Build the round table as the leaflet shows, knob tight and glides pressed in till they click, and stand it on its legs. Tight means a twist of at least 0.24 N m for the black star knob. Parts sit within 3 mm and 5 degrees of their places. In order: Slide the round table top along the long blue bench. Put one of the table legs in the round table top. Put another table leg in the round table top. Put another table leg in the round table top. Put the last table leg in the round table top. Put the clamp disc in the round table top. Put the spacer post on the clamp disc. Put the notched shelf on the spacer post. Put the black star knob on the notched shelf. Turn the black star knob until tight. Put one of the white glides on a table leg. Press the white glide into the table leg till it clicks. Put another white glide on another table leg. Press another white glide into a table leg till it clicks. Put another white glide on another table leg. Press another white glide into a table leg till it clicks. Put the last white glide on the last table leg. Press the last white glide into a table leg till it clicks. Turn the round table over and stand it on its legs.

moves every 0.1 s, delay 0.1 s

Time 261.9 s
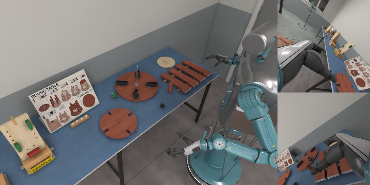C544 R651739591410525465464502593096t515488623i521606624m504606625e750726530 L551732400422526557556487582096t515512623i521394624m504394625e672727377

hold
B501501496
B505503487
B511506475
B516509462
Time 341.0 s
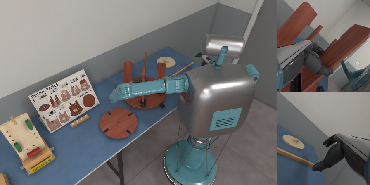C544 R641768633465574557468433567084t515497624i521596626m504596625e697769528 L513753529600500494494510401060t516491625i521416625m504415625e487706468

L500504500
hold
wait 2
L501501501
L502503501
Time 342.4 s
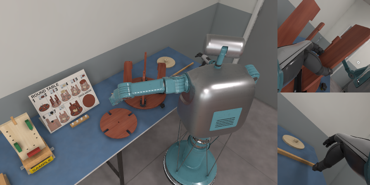C544 R641768633465574557468433567084t515497624i521596626m504596625e697769528 L513758527600501494494510401060t514491624i521417625m504415625e486707470

L500502498499500501500
L500503502498500500500
L500504504497500500500t504468495
L500504504497500500500
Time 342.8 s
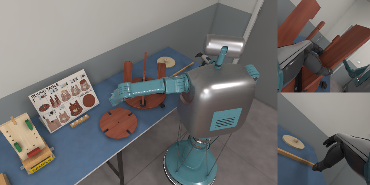C544 R641768633465574557468433567084t515497624i521596626m504596625e697769528 L513759527600502494494507400060t514491624i521417625m504415625e486708470

L501503504497500500500
L501503504497500500500
L501503504497500500500
L500503505497500501500
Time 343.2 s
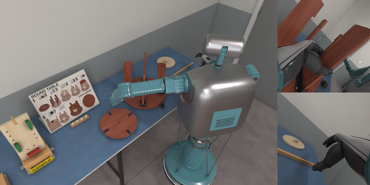C544 R641768633465574557468433567084t515497624i521596626m504596625e697769528 L514761529600501494494503400060t514491625i521417625m504415625e486708472

L500503505497500501500
L500504504497500500500t505468494
L501504503
L501504502498500500500
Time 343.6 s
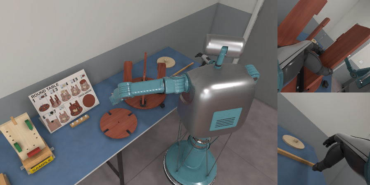C544 R641768633465574557468433567084t515497624i521596626m504596625e697769528 L514762531600501494494499400060t515491624i521417625m504415625e486709473

L500505501
L500505500
L500503500
hold
